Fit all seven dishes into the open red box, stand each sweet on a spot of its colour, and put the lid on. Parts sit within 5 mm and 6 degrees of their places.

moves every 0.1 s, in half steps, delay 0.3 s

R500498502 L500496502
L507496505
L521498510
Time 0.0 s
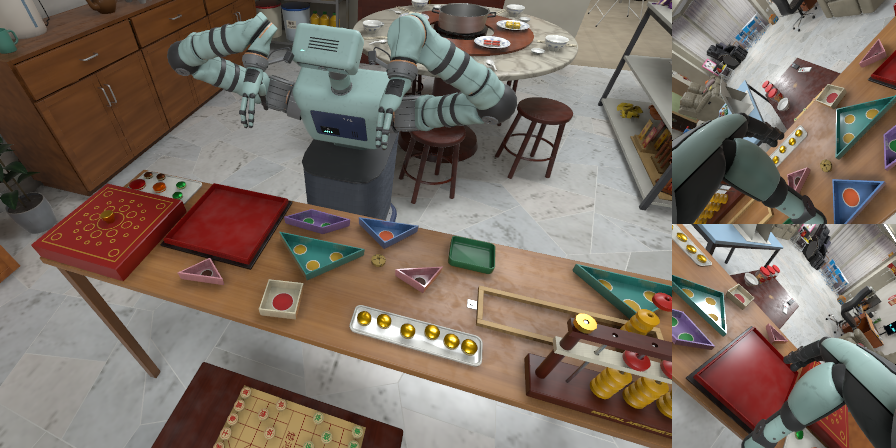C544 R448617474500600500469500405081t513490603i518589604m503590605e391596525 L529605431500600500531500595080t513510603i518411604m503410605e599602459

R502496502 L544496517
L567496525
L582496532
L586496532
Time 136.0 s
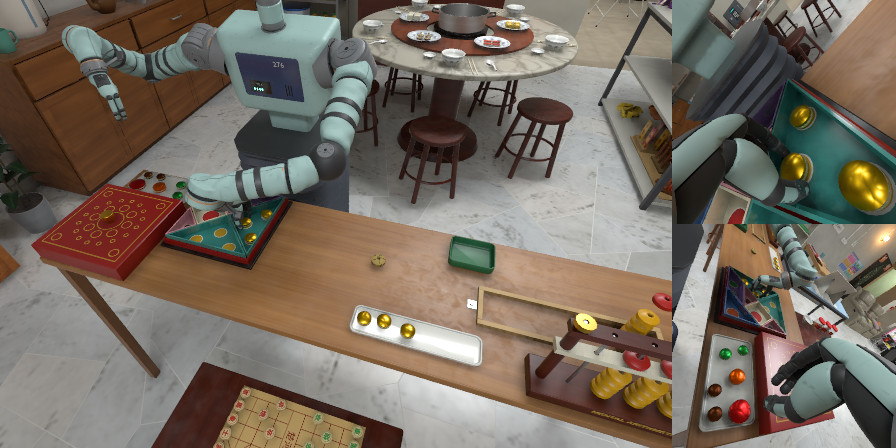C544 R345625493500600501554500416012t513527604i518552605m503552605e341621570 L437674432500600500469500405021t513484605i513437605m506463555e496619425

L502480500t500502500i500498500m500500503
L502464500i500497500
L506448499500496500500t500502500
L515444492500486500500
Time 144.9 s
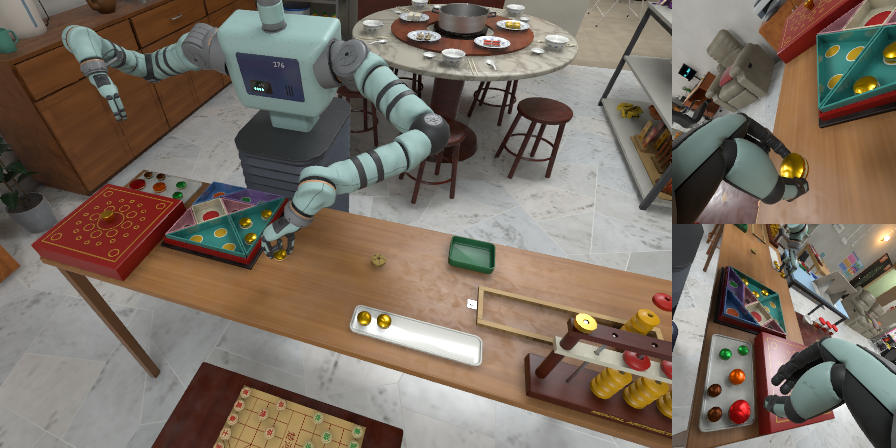C544 R345625493500600501554501416012t513527604i518552605m503552605e341621570 L465659390501600500596499527015t513480605i513441605m506463555e552606429

L415504551500560502500
L426510544500554500500
L443516535500540500500
L464522524500526500500
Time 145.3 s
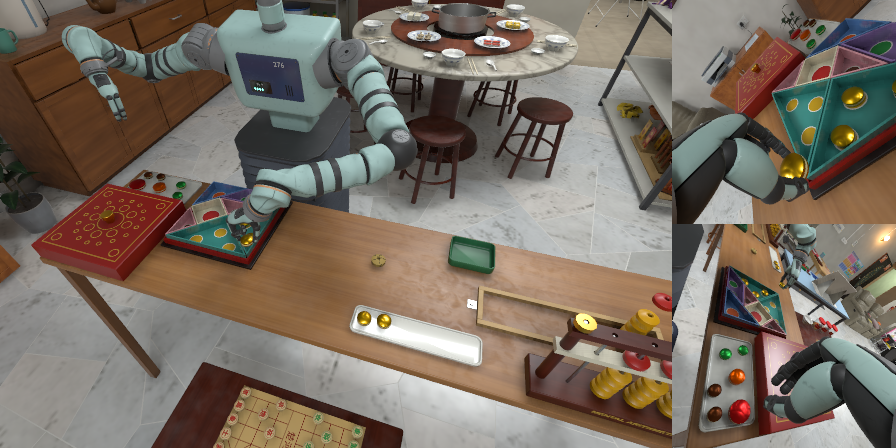C544 R345625493500600501554501416012t513527604i518552605m503552605e341621570 L444659402500600500597500476015t513480605i513441605m506463555e533612423

L484520512500514502500
L497516504
L502508502
hold
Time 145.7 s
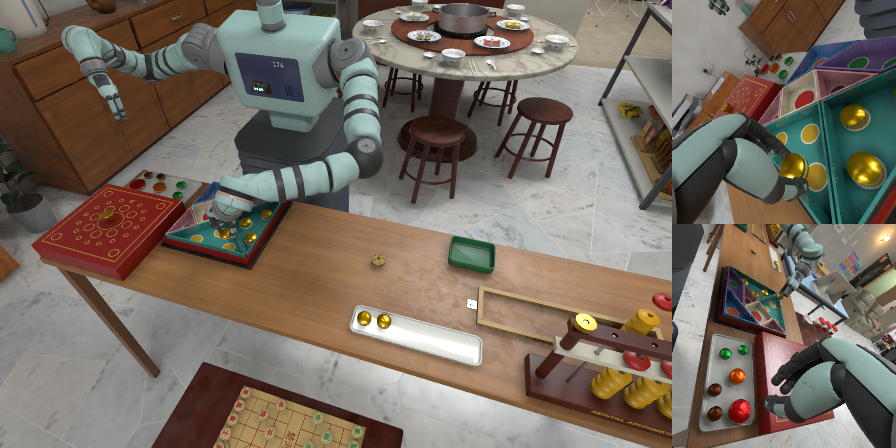C544 R345625493500600501554501416012t513527604i518552605m503552605e341621570 L430663410501600500585500447015t513480605i513441605m506463555e516616422

hold
hold
hold
L504496501
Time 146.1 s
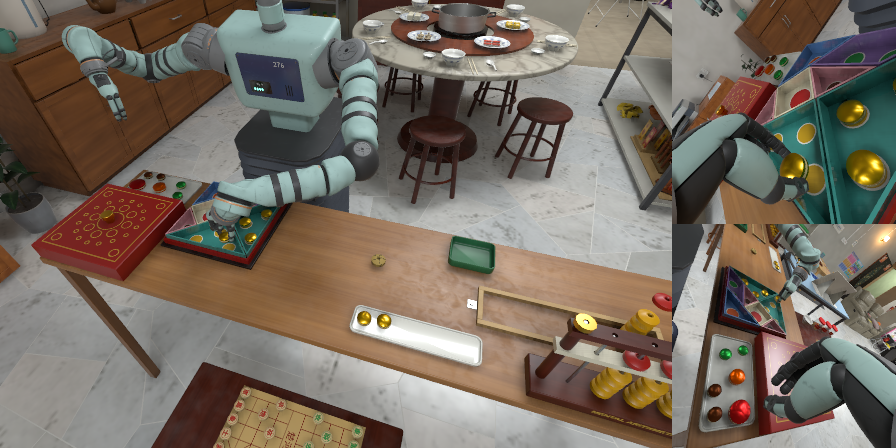C544 R345625493500600501554500416012t513527604i518552605m503552605e341621570 L429666410500600500583500445015t513480605i513441605m506463555e515617422

L506496501
hold
hold
hold
L502502500
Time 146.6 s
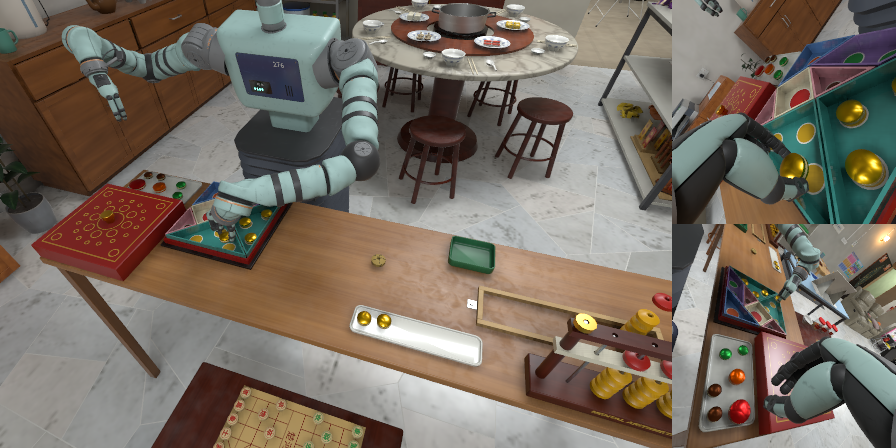C544 R345625493500600501554500416012t513527604i518552605m503552605e341621570 L430665410500600500584500445015t513480605i513441605m506463555e515617422

L502506500
L502512500
L502520500
L502524500
L502524500
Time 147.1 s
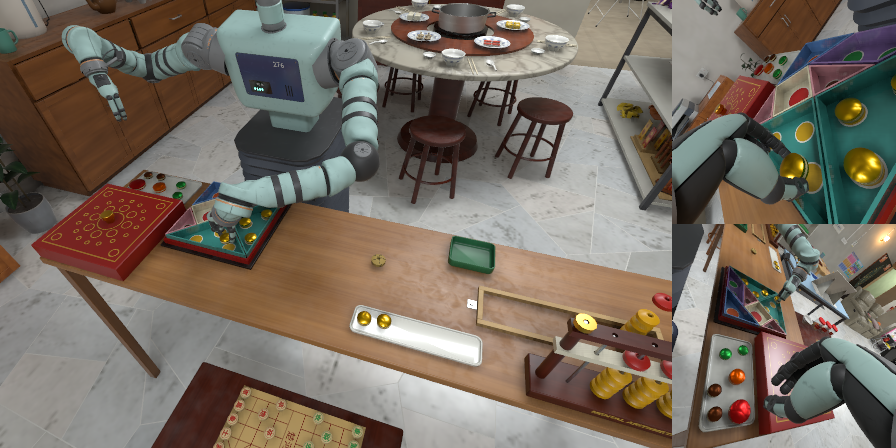C544 R345625493500600501554500416012t513527604i518552605m503552605e341621570 L430667410500600500584500445015t513480605i513441605m506463555e515618422

L502518502
L502512502t501495499i500505499
Lt500498500i500502500
Lt500501500i500499500
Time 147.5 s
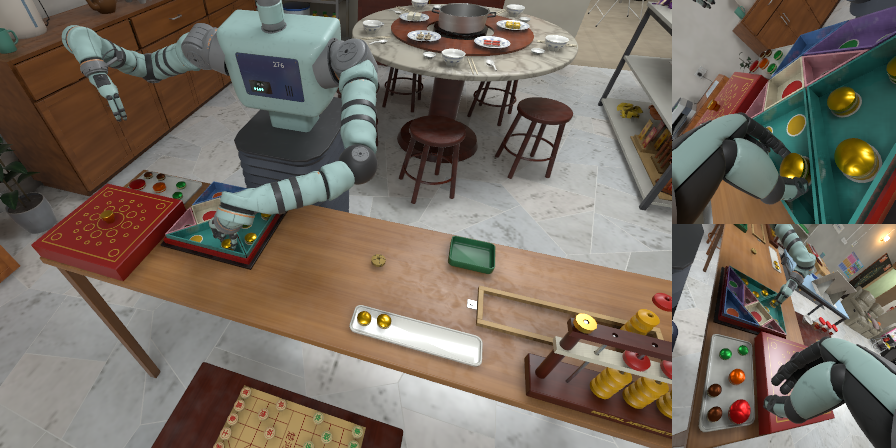C544 R345625493500600501554500416012t513527604i518552605m503552605e341621570 L430673410500600500584500445015t513480605i513441605m506463555e514621424

L504496501t500501500
Lt500502500i500498500
Lt500503500i500498500
Lt500504500i500496500
Lt500504500i500497500m500500502
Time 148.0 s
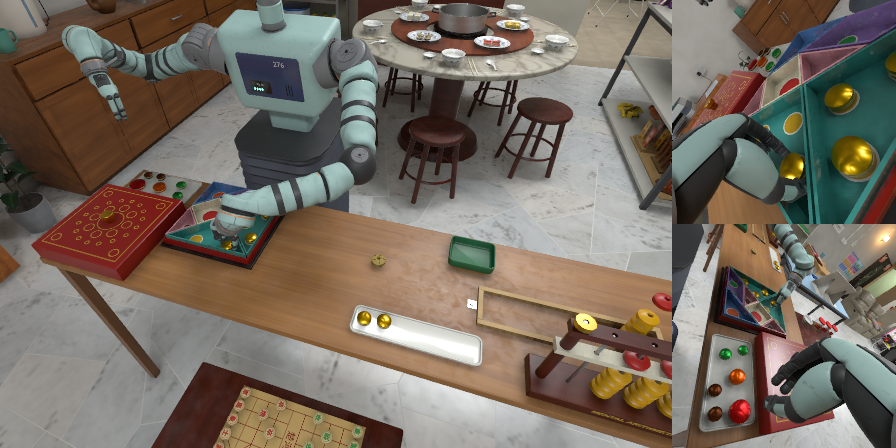C544 R345625493500600501554500416012t513527604i518552605m503552605e341621570 L430674410500600500584500445018t513482605i513439605m506463555e514622424

Lt500502500i500499500m500500504
L502494502m500500505
L502488502m500500505
L502480500t500502500i500498500
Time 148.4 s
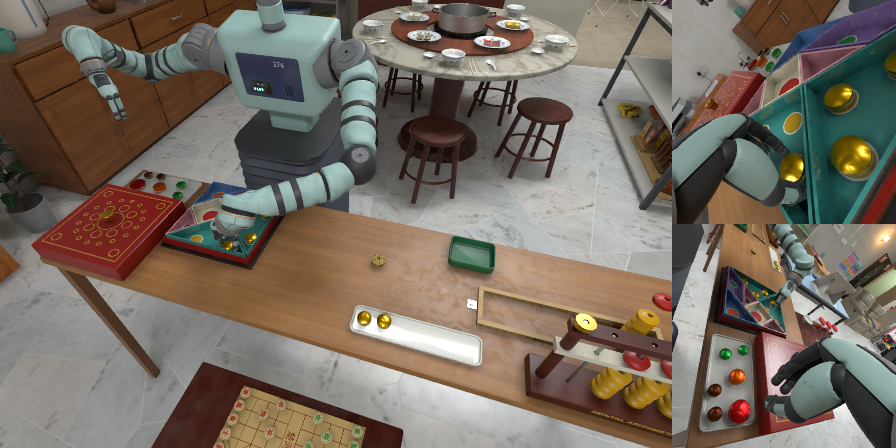C544 R345625493500600501554500416012t513527604i518552605m503552605e341621570 L430674410500600500584500445023t513485605i513436605m506463555e514622424

L502464500i500497500
L506448499500498500500m500500501
L517444493500488500500
L531450485500476500500e542466489
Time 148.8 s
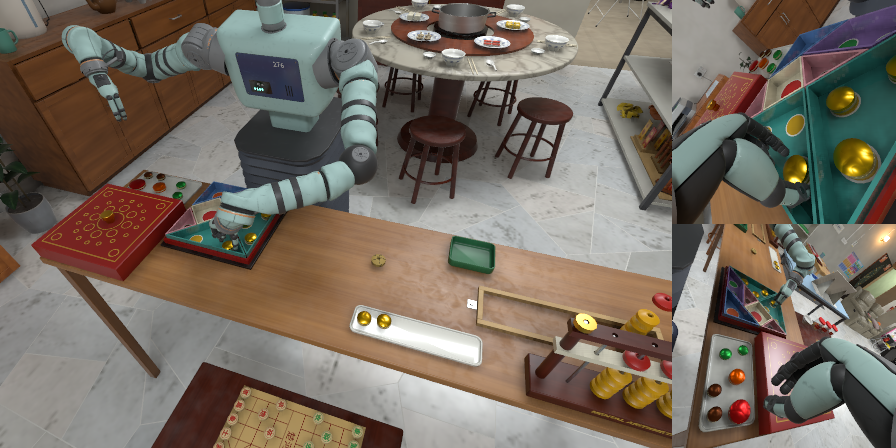C544 R345625493500600501554500416012t513527604i518552605m503552605e341621570 L430672410500600500584500445024t513486605i513436605m506463561e514621424

L549464476500462500500
L562478466500450500500
L571488461502440500500
L576496458502436500500
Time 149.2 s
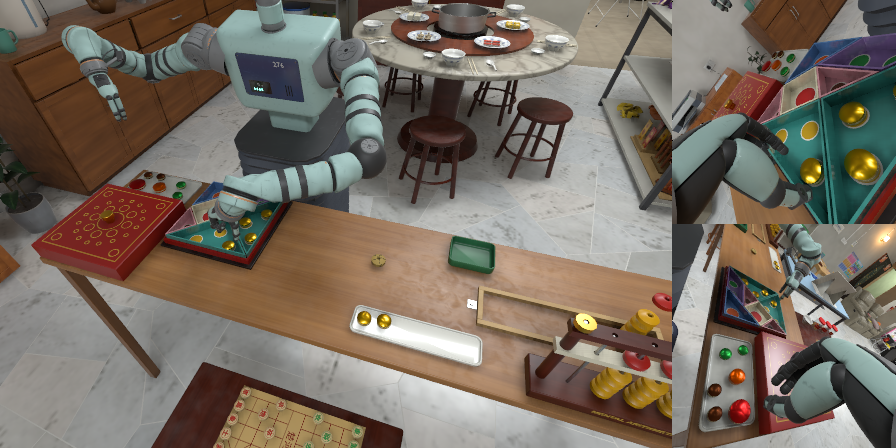C544 R345625493500600501554500416012t513527604i518552605m503552605e341621570 L433661408500600500588500453026t513488605i513433605m506463562e520614421

L576498458500436500500
L578498458498436500500
L578498456500434500500
L576496458500434500500
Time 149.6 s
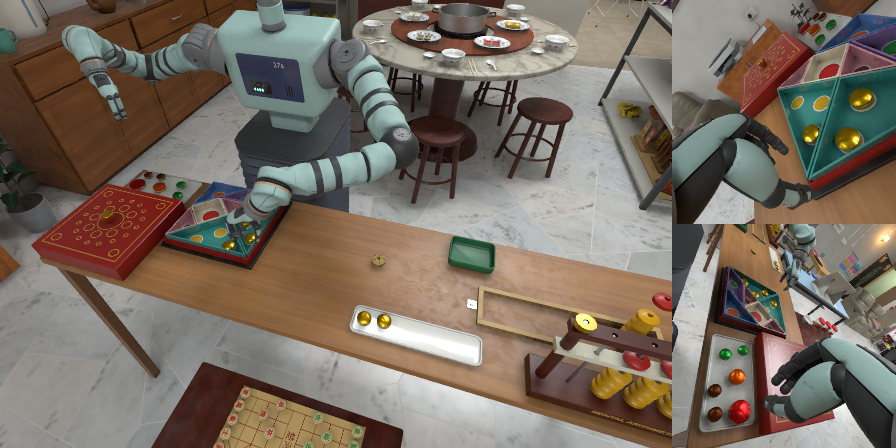C544 R345625493500600501554500416012t513527604i518552605m503552605e341621570 L446658401500600500599500489026t513488605i513433605m506463562e538610424

L578496458500436500500
L578498456500436500500
L576498458500434500500
L576496458500434500500
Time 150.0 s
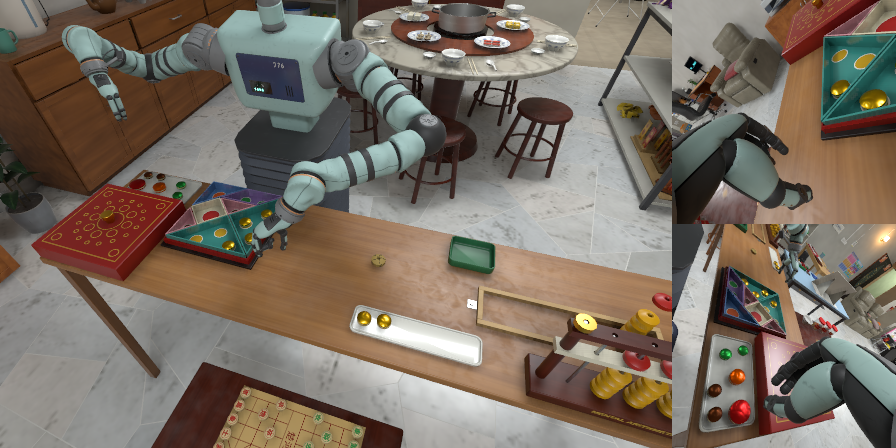C544 R345625493500600501554500416012t513527604i518552605m503552605e341621570 L463658391500600500592500538026t513488605i513433605m506463562e552605429

L576498458500434498500
L576498456498434498500
L576498456498434500500
L578498458500434500500
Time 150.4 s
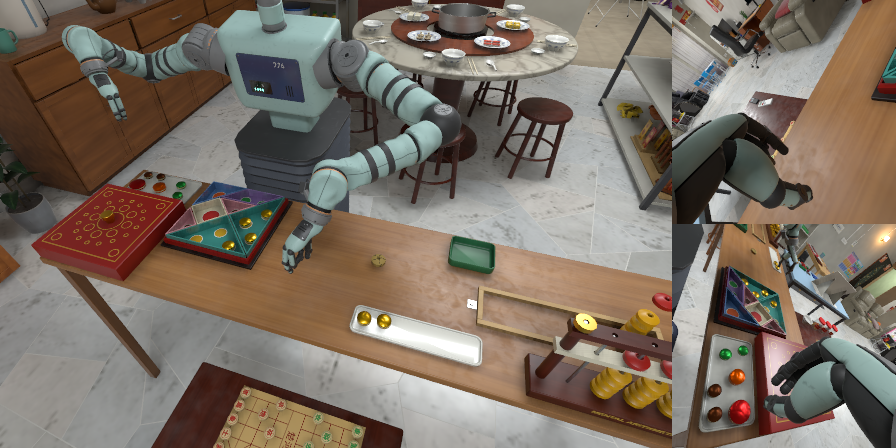C544 R345625493500600501554500416012t513527604i518552605m503552605e341621570 L482658380499600500558500581026t513488605i513433605m506463562e560602434

L578496458500434498500
L576496458500434498500
L574498458500434500500
L574500458500434500500
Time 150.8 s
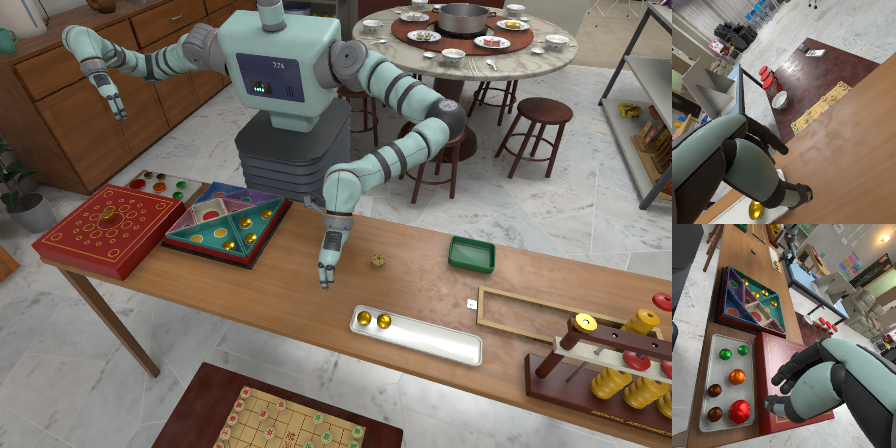C544 R345625493500600501554500416012t513527604i518552605m503552605e341621570 L499658370499600500512500599026t513488605i513433605m506463562e562600436

L569504461500440498500
L562512468500448498500
L547518475500460498500
L531524485500472498500
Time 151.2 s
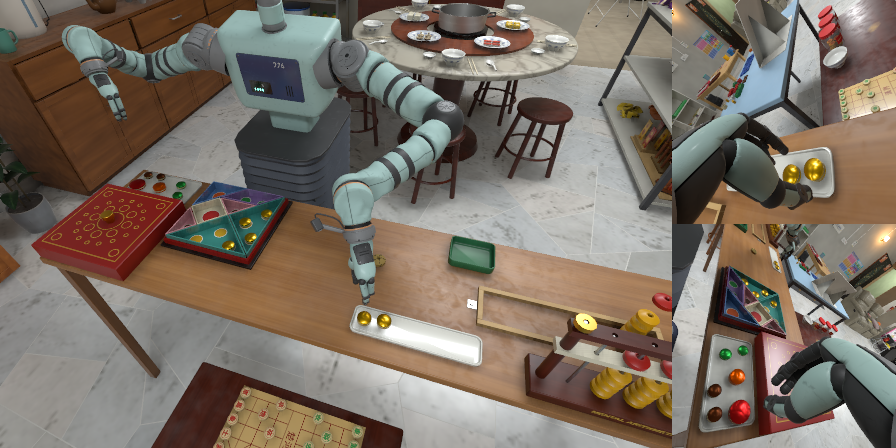C544 R345625493500600501554501416012t513527604i518552605m503552605e341621570 L515658361499600500463500593026t513488605i513433605m506463562e560601434

L515522492500484500500
L506516499
hold
L500500502
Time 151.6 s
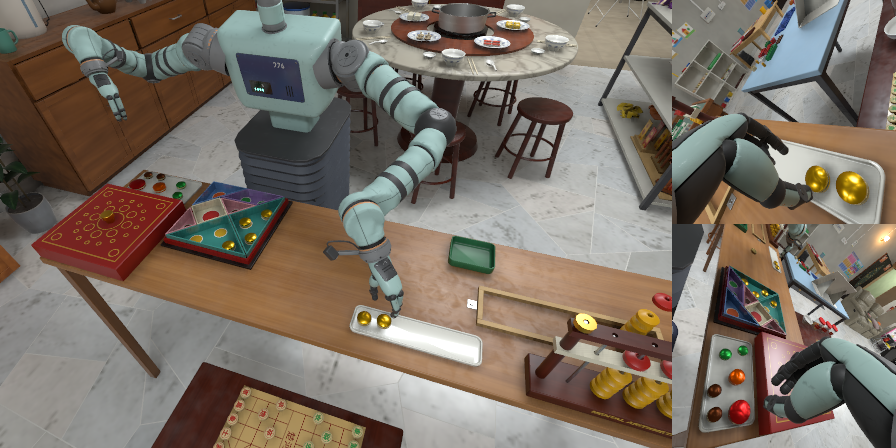C544 R345625493500600501554501416012t513527604i518552605m503552605e341621570 L526662355500600500436500577026t513488605i513433605m506463562e556604432

hold
hold
hold
hold
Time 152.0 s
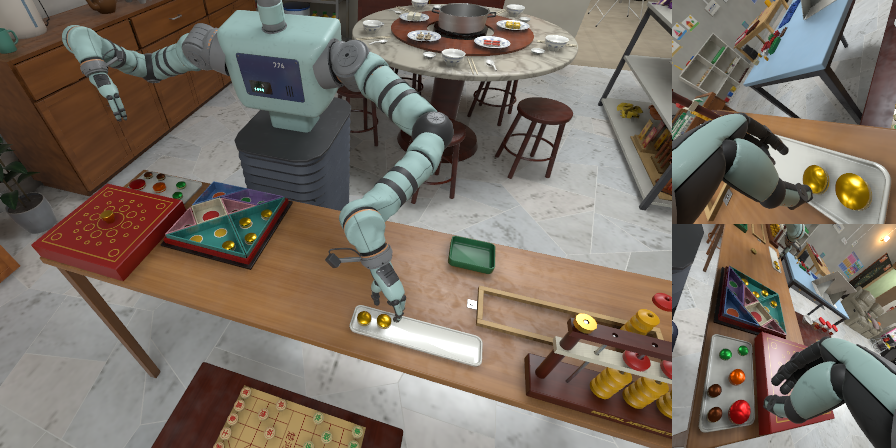C544 R345625493500600501554501416012t513527604i518552605m503552605e341621570 L527665354500600500434500575026t513488605i513433605m506463562e555605431

L500498502
L497498504
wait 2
L502496500
hold
L502500502
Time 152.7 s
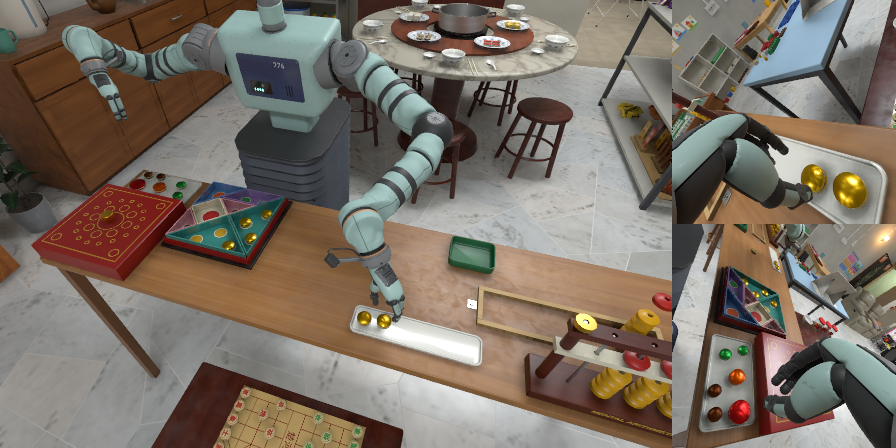C544 R345625493500600501554501416012t513527604i518552605m503552605e341621570 L526665354500600500434500575026t513488605i513433605m506463562e555605431

L501508504
L503516505
L504526503498498500500
L504532503
L502532502
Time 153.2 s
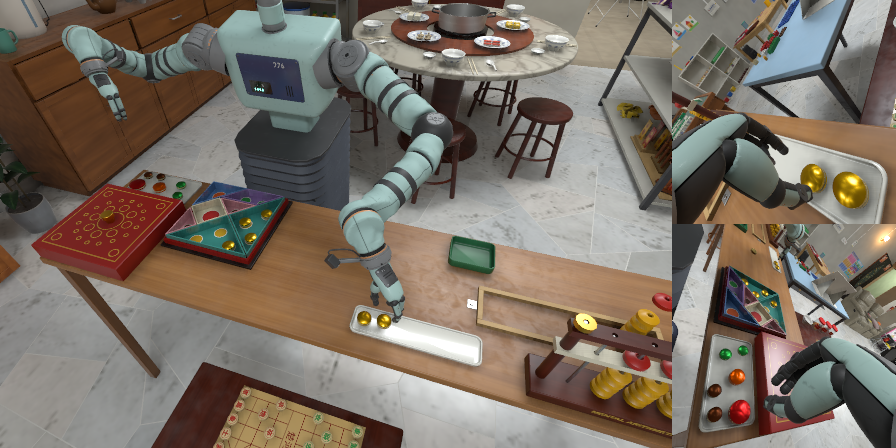C544 R345625493500600501554501416012t513527604i518552605m503552605e341621570 L526666355500600500434500575026t513488605i513433605m506463562e555606431

L502524502t500494500i500505500
L502514502
L502506502t500494500i500505500
Lt500494500i500505500
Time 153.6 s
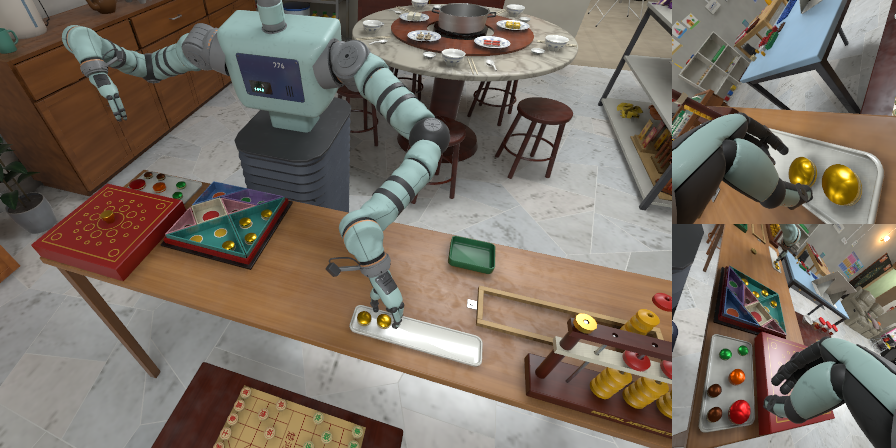C544 R345625493500600501554501416012t513527604i518552605m503552605e341621570 L527673355500600500433500575026t513488605i513433605m506463562e554609432

Lt500494500i500505500
L500498502t500499500i500501500
Lt500495499i500505499m500500499
Lt500494498i501507498m500500497
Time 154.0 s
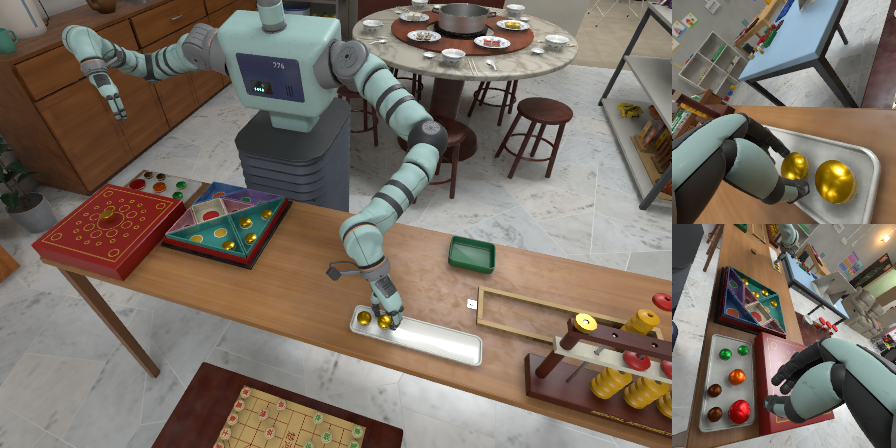C544 R345625493500600501554501416012t513527604i518552605m503552605e341621570 L527675355500600500433500575018t513482605i513439605m506463562e554611432

Lt500492498i501509498
L502494500i501508499m500500497
L502484500m500500497e499488496
L502470502
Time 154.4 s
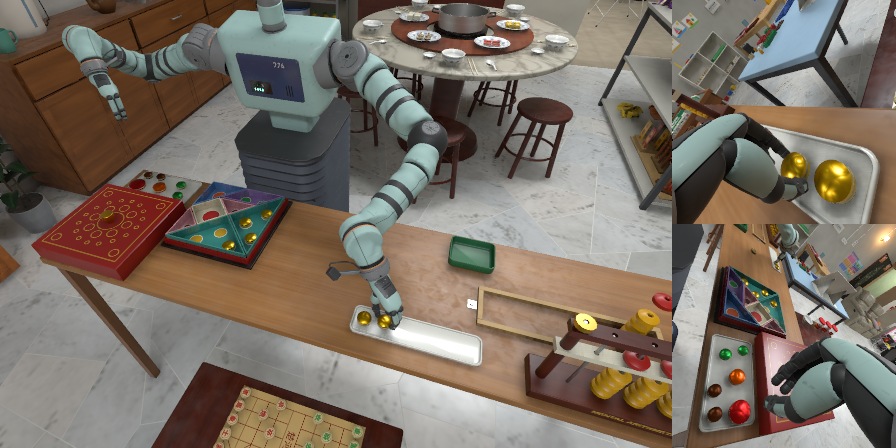C544 R345625493500600501554501416012t513527604i518552605m503552605e341621570 L527676355500600500433500575015t513480605i513440605m506463560e554611432

L500452502
L493442507500502500500m500500498
L479440515500506500500
L461448528500512500500
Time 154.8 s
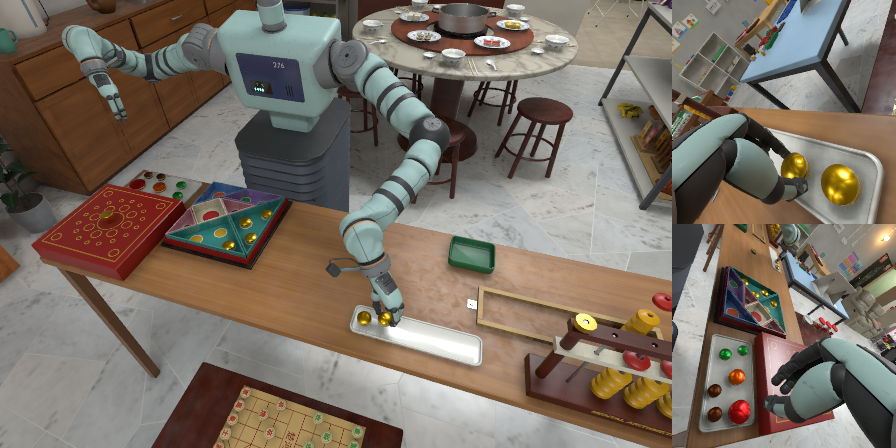C544 R345625493500600501554501416012t513527604i518552605m503552605e341621570 L527671355500600499433501575015t512480605i513441606m506463557e554608431

L438464542502518500500
L420478556502522500500
L406490564500526500500
L399496568500530500500
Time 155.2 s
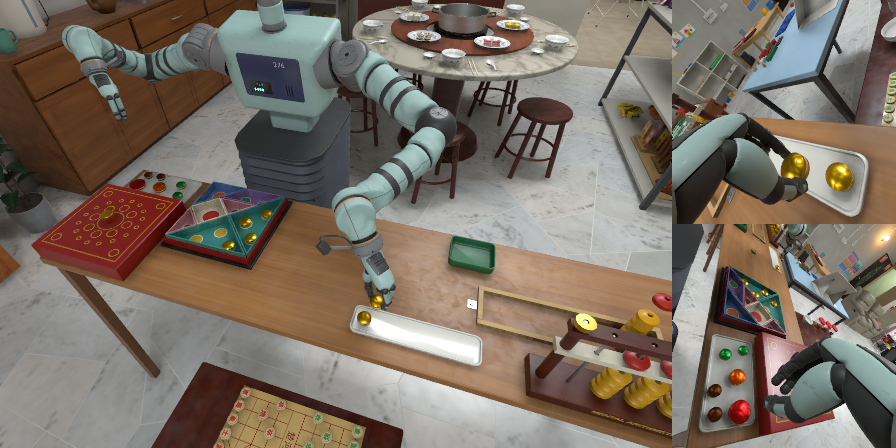C544 R345625493500600501554501416012t513527604i518552605m503552605e341621570 L522661358500600499437501578015t512480605i513441606m506463555e557603432

L395498570502530500500
L395500572502530500500e463510480
L397500572502530500500
L397498570502530500500
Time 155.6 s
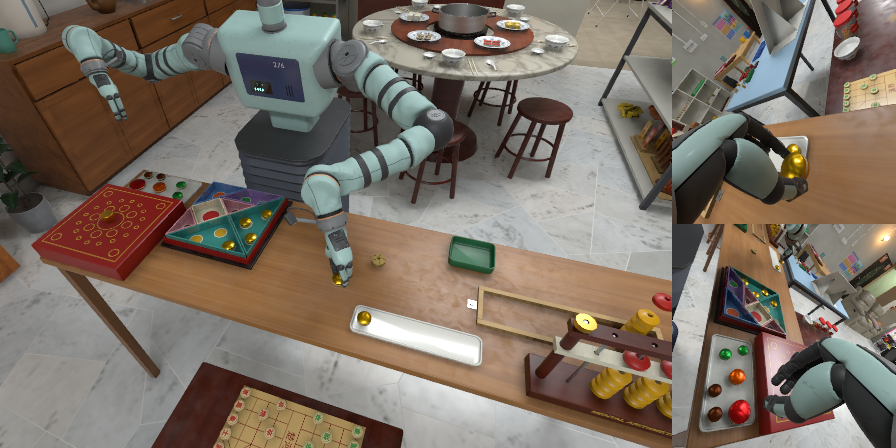C544 R345625493500600501554501416012t513527604i518552605m503552605e341621570 L502658371501600499453501589015t512480605i513441606m506463555e555603431

L397498570500530502500
L397498570500530502500
L399496570502530500500
L399496570502530500500
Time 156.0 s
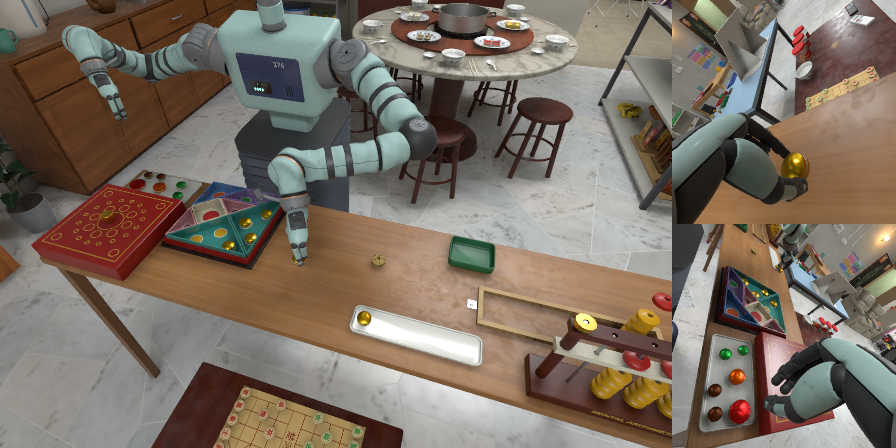C544 R345625493500600501554501416012t513527604i518552605m503552605e341621570 L476659388501600500478501597015t512480605i513441606m506463555e546606426

L399498570500530500500
L399498568500530502500
L399496568502530502500
L404500565502528500500
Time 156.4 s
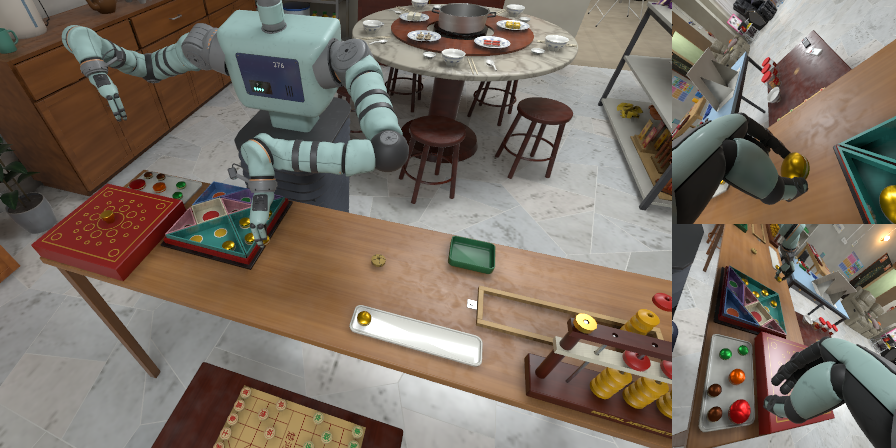C544 R345625493500600501554501416012t513527604i518552605m503552605e341621570 L453659403501600500500500600015t512480605i513441606m506463555e530611422

L415508561500526500500
L431516549500520502500
L452522535502514502500
L474522522502510502500
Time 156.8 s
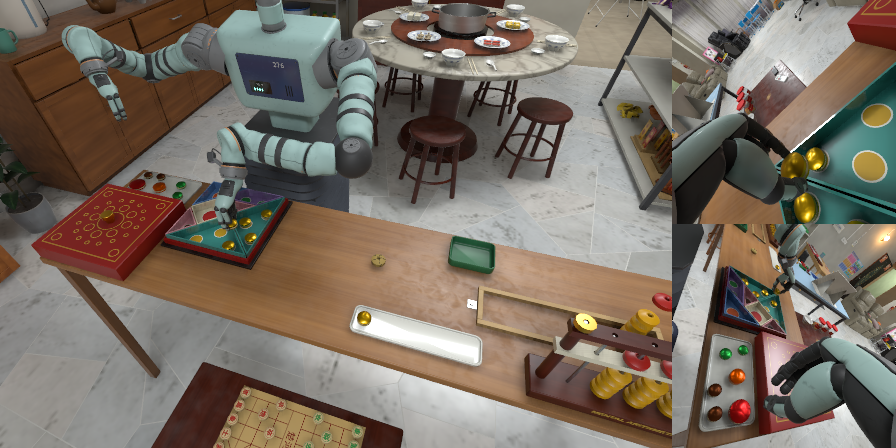C544 R345625493500600501554501416012t513527604i518552605m503552605e341621570 L431660417501600500522500598015t512480605i513441606m506463555e511615421

L490518511
L500510502
L502502500
hold
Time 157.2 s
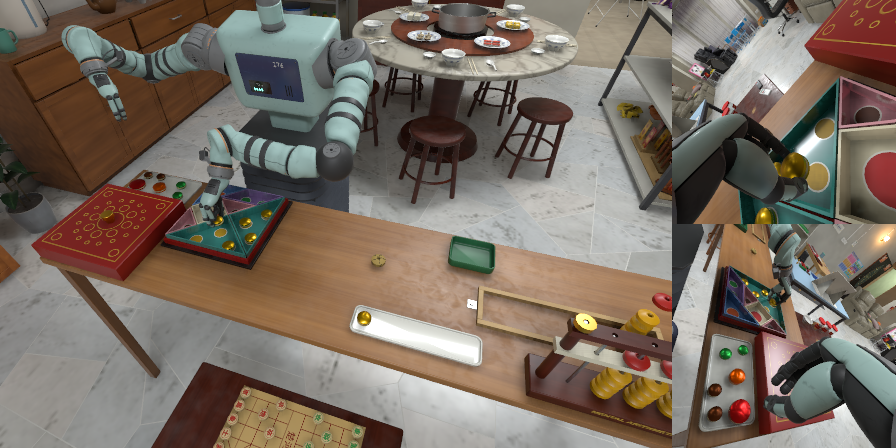C544 R345625493500600501554500416012t513527604i518552605m503552605e341621570 L421665424501600500532500595015t512480605i513441606m506463555e501619424

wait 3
L504498501
L506498501t502493499
hold
hold
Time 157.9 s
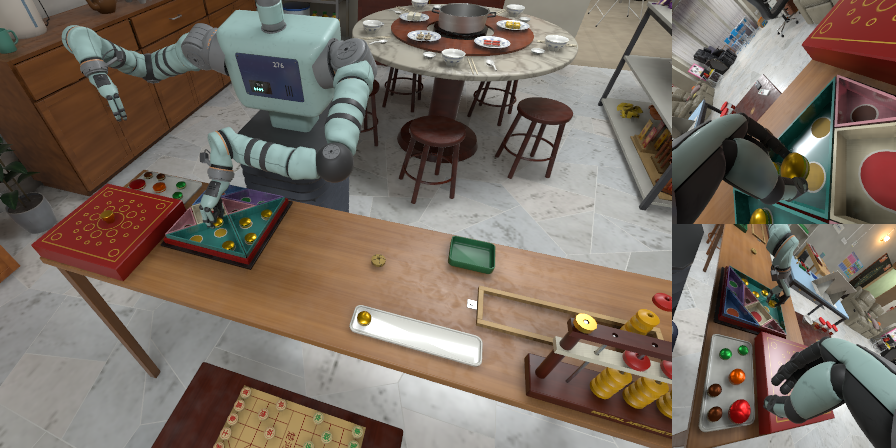C544 R345625493500600501554500416012t513527604i518552605m503552605e341621570 L421666424500600500532500595015t512480605i513441606m506463555e500620425

hold
L502500500
L502504500
L502512502t499493498
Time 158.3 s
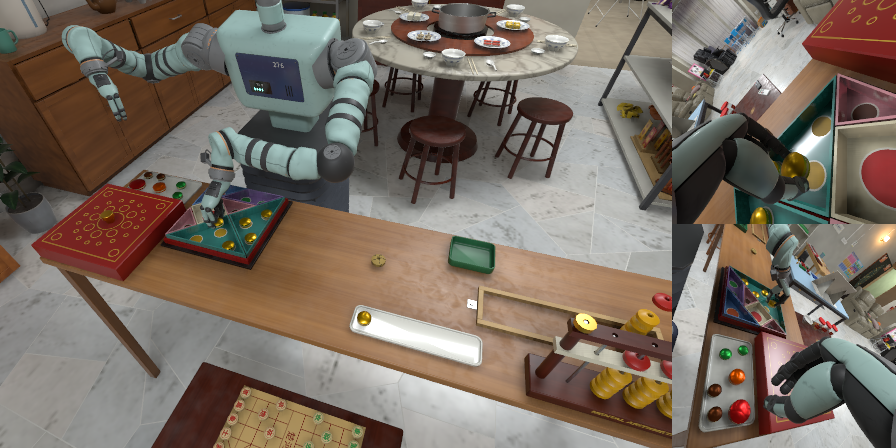C544 R345625493500600501554500416012t513527604i518552605m503552605e341621570 L421666424500600500532500595015t514480605i513441606m506463555e501620424

L502518502
L502522500
L502522500
L502518500
